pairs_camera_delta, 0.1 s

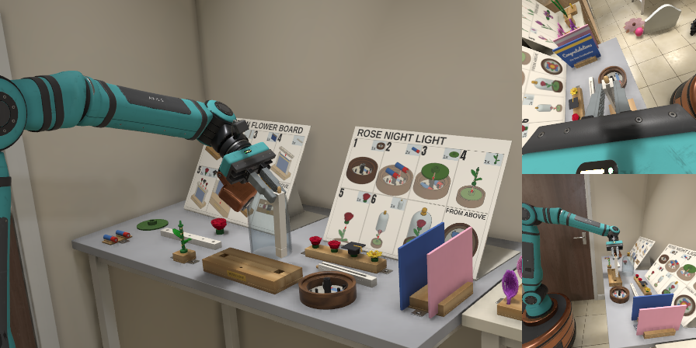R 29 41 1406, 60 68 -41, -74 30 -60, 17. Camera 595, -9 -97 -25

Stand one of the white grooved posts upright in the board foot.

position x=-12 y=+18 z=+18 rotation rx=-8.1 ry=-1.4 rz=-2.3 grip=-17
